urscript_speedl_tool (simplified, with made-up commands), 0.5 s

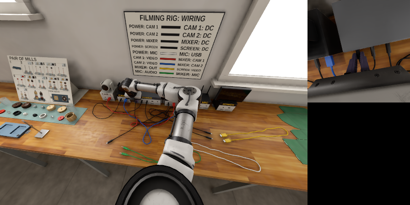R -139 562 590, 5 94 35, 99 -1 -13, 10. Base. Camera 1459, 0 70 72, 100 0 0

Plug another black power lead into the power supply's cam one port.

speedl(in_tool([-0.004, 0.001, -0.001, 0.00, -0.01, -0.01]), a=5)
rq_move(201)
set_base([0.001, 0.000, 0.000])
